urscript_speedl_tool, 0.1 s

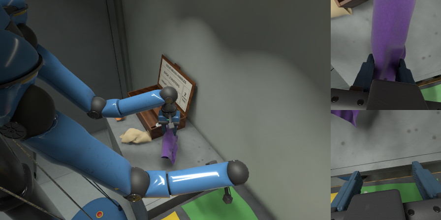R 160 754 474, -28 83 49, 88 2 47, 94. L 20 726 688, 3 100 1, 99 -3 -10, 40. Base. Camera 880, 0 65 76, 100 0 0

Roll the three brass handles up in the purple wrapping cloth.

speedl(in_tool([0.000, 0.000, 0.000, 0.00, 0.00, 0.00]), a=5) # right
rq_move(1) # right
speedl(in_tool([0.046, -0.025, -0.002, -0.03, 0.03, 0.55]), a=5) # left
rq_move(170) # left
set_base([0.000, 0.000, 0.00])
